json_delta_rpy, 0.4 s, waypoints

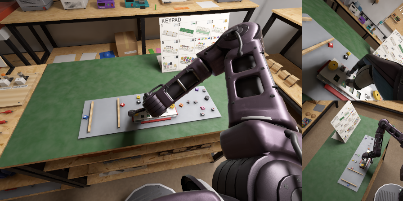R 437 -154 54, 3 0 -100, 96 -27 3, 8, tips 12 24 105, 13 53 104, 5 36 62, -9 34 55, -18 33 50. Base. Head -24 52. Camera 117 -31 554, 57 -25 -78, -40 -92 0

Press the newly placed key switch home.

{"arm": {"position": {"x": -2.4, "y": -1.5, "z": 6.6}, "rotation": {"roll": -0.2, "pitch": 2.0, "yaw": -0.5}, "grip": 0.17, "thumb": {"thumb_x": 0.0, "thumb_y": -2.0, "thumb_z": 0.0}, "index": {"index_x": -1.0, "index_y": 7.9, "index_z": 2.8}, "middle": {"middle_x": -0.1, "middle_y": 0.1, "middle_z": 0.2}, "ring": {"ring_x": 0.0, "ring_y": 0.1, "ring_z": -0.3}, "little": {"little_x": 0.4, "little_y": 0.5, "little_z": -0.3}}, "head": {"pan": 0.1, "tilt": 0.0}}
